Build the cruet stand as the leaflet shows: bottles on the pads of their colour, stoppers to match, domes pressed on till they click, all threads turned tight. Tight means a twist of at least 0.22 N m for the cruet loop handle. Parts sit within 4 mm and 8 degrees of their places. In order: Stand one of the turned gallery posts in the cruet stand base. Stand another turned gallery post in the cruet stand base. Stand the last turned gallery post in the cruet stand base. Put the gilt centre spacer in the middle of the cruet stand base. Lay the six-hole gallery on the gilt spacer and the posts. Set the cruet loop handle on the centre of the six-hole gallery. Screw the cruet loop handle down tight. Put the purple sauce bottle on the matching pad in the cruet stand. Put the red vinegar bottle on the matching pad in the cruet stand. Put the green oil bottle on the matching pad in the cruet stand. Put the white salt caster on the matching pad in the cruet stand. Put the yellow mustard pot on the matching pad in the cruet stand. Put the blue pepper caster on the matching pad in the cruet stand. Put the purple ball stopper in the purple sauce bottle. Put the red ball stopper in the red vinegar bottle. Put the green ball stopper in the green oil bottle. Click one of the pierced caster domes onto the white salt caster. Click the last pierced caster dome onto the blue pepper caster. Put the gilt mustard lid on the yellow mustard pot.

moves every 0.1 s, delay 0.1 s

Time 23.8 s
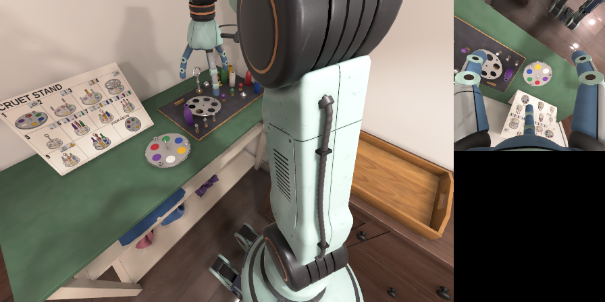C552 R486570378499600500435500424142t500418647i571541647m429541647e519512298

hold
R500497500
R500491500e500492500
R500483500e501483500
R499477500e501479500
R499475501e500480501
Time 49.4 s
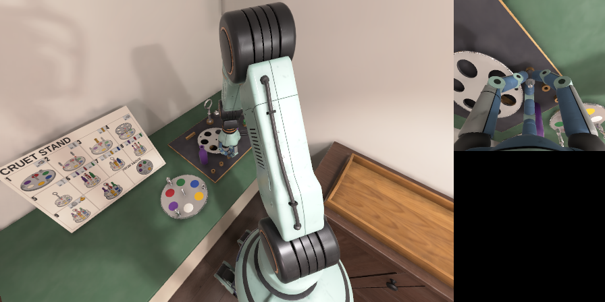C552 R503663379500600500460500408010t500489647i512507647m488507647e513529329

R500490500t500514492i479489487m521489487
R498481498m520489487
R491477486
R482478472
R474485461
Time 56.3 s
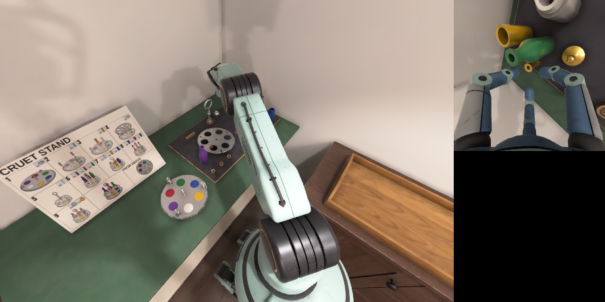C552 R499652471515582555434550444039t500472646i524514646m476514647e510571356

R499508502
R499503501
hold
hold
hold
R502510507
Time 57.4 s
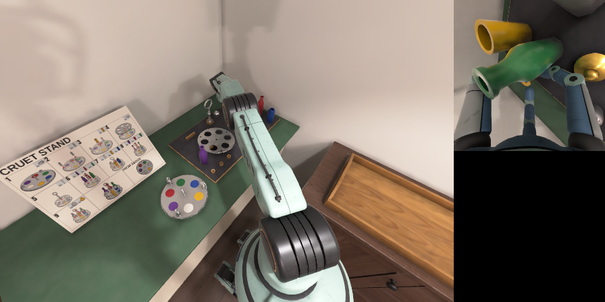C552 R500663478515581556434551444039t500472646i524514646m476514647e512591361

hold
hold
Rt500504500i496498500m504497500
hold
Rm504498500
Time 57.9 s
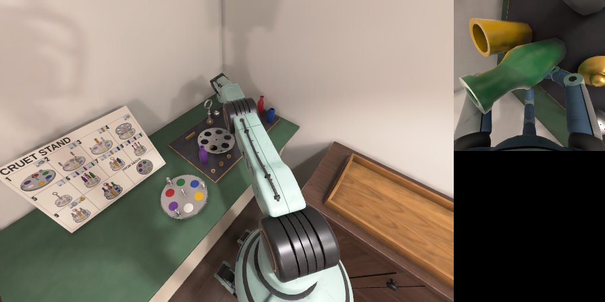C552 R501664479515581557434551444035t500474646i522513646m478513647e512594362

Rt500504501i496498501m505498500
Rm504498500
Rt500504500i496497500m504497500
Rt500505500i495497500m504497500
Rt500505500i499499499m505497500
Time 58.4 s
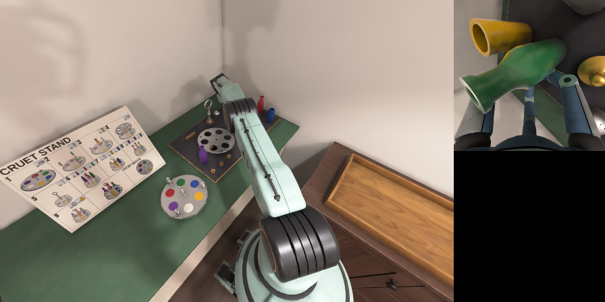C552 R501664479515581557434551444024t500480647i518510647m483509647e512594362

Rt500502499i496498498m504498498
Rt500507496i488493494m511494494
Rt500510495i484491492m514492492
hold
R500493500i487493493
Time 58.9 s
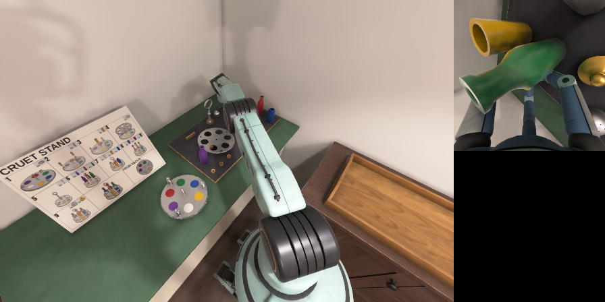C552 R501664479515581557434551444018t500483646i515508646m485508646e512594362

R500481500500500501500m514494492
R500466498499501501500
R500452494i488495494
R498449483498502500500t500508496i485494493m516492491
R495456467497503500500t500510495i484493491m518491490
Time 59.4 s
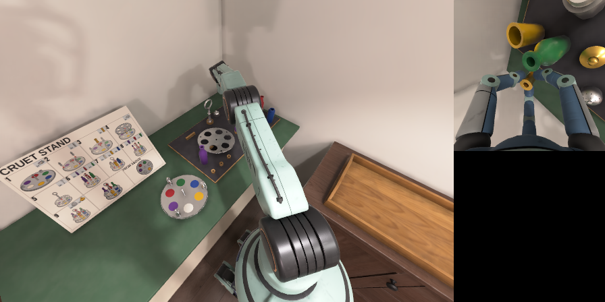C552 R501647477514581556433550445017t500484645i515508646m485508646e512582360

R492468452497503501500t500511495i482492490m520490489
R491483443497503501500t500511495m520490488
R491493439496503501500
R491497438496503501500t500510495
R490497438496503500500
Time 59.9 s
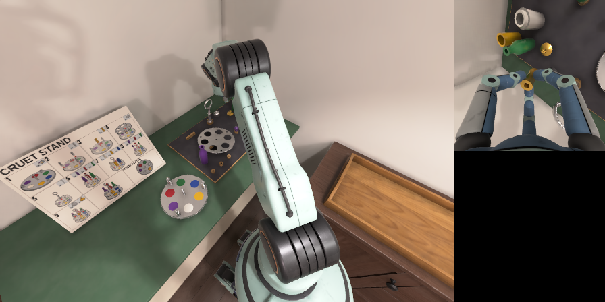C552 R497636449516584552429546446016t500485645i514508646m485508646e509547344

R490497437496503500500
R488497438496503501500
R487498440496503501500i482493490m521491488
R486498440496504501500
R483497439496504501500
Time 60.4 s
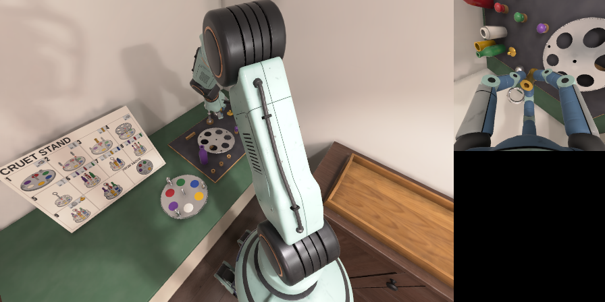C552 R491634415517587546426542448016t500485645i514508646m485508646e507528325

R481497440496503501500
R480497440496503501500
R478497442496503501500
R476498442496503501500
R475498444497503501500
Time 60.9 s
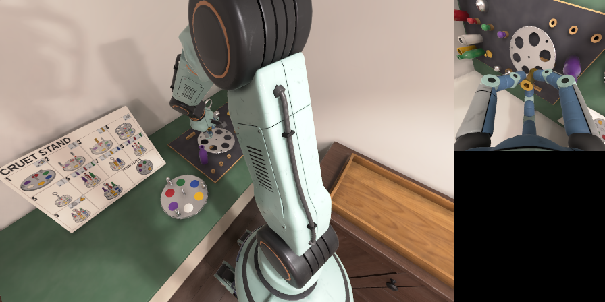C552 R481632382518590540422538450016t500485645i514508646m485508646e507517307

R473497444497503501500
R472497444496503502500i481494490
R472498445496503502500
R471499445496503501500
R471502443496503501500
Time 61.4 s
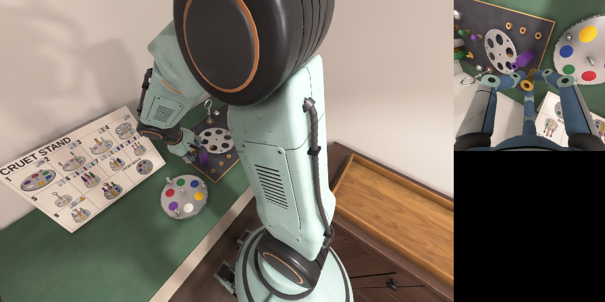C552 R467630351518592535419534453016t500485645i514509646m485508646e507513294

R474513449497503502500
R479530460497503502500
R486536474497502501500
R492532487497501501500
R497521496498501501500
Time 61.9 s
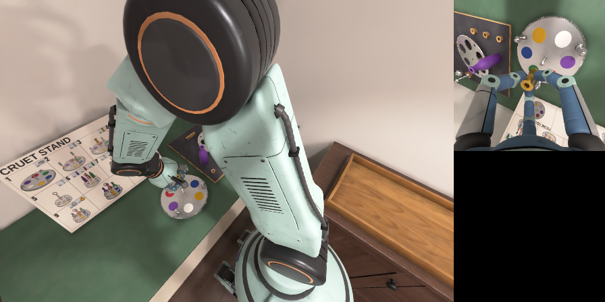C552 R457642329518594530416531455016t500485645i514509646m485508646e498516291

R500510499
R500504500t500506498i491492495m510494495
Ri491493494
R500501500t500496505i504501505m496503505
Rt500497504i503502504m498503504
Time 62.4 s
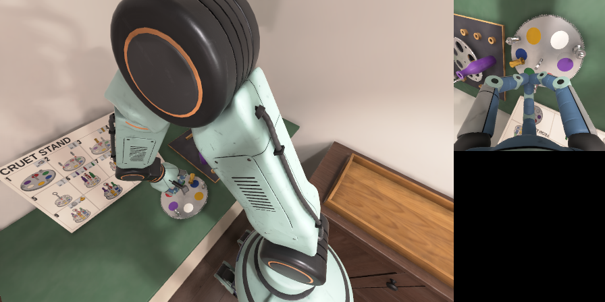C552 R456647329517594529415529456000t500491643i506503642m494502643e494518293

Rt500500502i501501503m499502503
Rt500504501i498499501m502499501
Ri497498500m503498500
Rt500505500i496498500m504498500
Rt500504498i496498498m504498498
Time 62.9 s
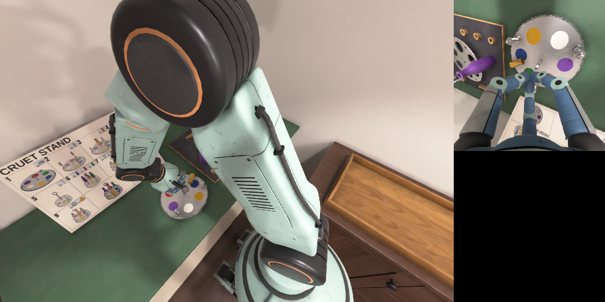C552 R456647329517594529415529456000t500492647i507504647m493504647e494518293

Rt500505498i494497497m506497497
Rm506496497
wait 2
R501495501502495499500t500501498i498498498m502498498
R502489502504488497500t500492499i506503499m494503499
R504490504506480494500t500485500i514508500m486508500
R506496506509474492500t500484500i515509500m485509500
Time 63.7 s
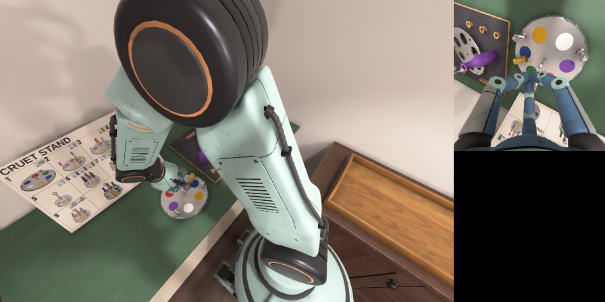C552 R457644330516592535422534447005t500488646i509505646m491505646e496517292

R507503509511471490500t500489500
R508510511511470487500i505503500
R508518512511472485500
R507525514512474485500
R505526512510479488500
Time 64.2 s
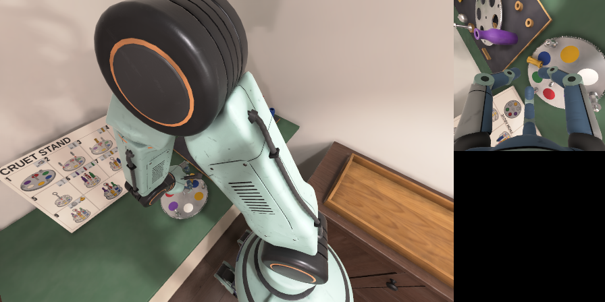C552 R461649336511580560470560426035t500474646i522513646m478513647e491519291

R502523509507486491500
R502516506505492494500
R501508503
R500503501501499499500
hold
